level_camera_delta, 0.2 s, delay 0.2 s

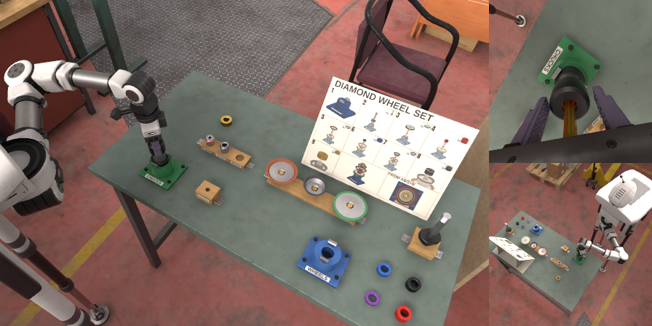R -266 866 743, 0 100 1, -29 -1 96, 61. Base. Camera 1007, 0 79 61, 100 0 0

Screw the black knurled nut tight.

R500500500500477500500 B500500500
